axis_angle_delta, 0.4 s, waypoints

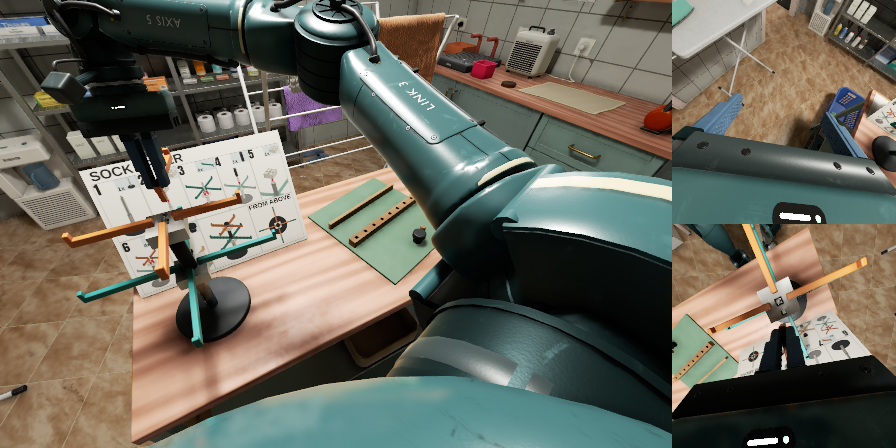R 541 -100 310, -22 12 -97, 48 88 0, 8. L 375 445 327, 76 14 -63, 18 -98 0, 110. Base. Head -43 44. Camera 89 -57 554, 53 -50 -69, -69 -73 0

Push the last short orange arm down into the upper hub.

right position: -0.4 1.2 -0.1; rotation: 0.03 0.03 1.00 9.9; gripper: 0.0
left position: 0.0 0.0 0.0
base: 0.0 0.0 0.0
